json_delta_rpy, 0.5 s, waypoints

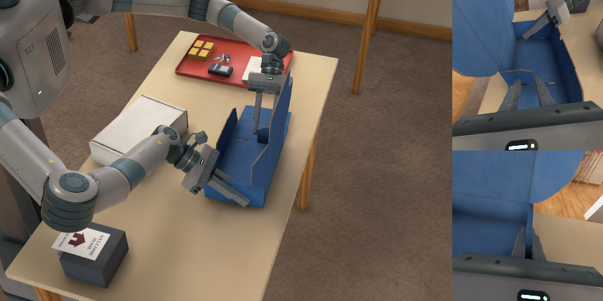R 726 -122 26, 83 1 -55, 1 -100 0, 9. L 710 129 41, 9 -78 -62, -99 -11 0, 36. Base. Camera 967 -1016 1106, -22 68 -70, 95 30 -1

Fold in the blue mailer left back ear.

{"right": {"position": {"x": 0.5, "y": -0.2, "z": -2.1}, "rotation": {"roll": 0.0, "pitch": -0.4, "yaw": -0.3}, "grip": 0.00}, "left": {"position": {"x": 18.0, "y": -23.7, "z": 6.0}, "rotation": {"roll": -0.5, "pitch": 0.2, "yaw": 12.0}}, "base": {"forward": 0.0, "left": 0.0, "turn_left": 0.1}}
